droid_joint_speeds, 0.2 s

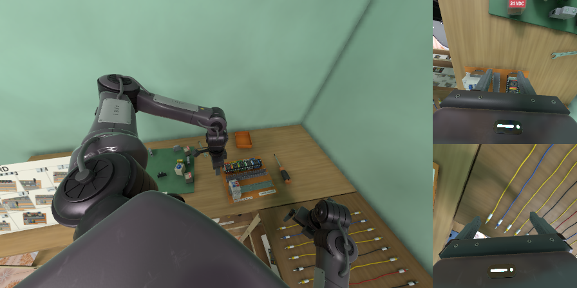R joints 0 -2 -15 103 -10 -104 25, 431 -102 59, 0 0 -100, 0 -100 0, 110. L joints 95 69 -117 114 -68 -7 97, 391 318 114, 0 0 -100, 58 81 0, 55. Torso joints 804. Base. Head 43 48. Camera 112 56 713, 49 45 -75, 68 -73 0

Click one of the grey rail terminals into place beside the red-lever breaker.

[0.00, 0.00, 0.00, 0.00, 0.00, 0.00, 0.00, 0.00, 0.04, 0.65, 0.00, -0.16, -0.05, 0.04, -0.78, 0.50, -0.001, 0.000, 0.000, 0.00, 0.00, 0.00]
